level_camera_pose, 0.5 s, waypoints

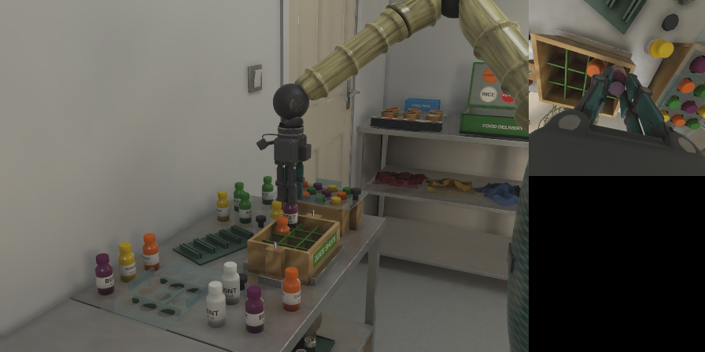R 60 433 1224, -1 100 -1, 47 1 88, 23. Base. Camera 1399, 0 30 95, 100 1 0
R515608556499600499547501588023 B500500500

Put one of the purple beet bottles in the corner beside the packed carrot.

R515619556499600499547502588033
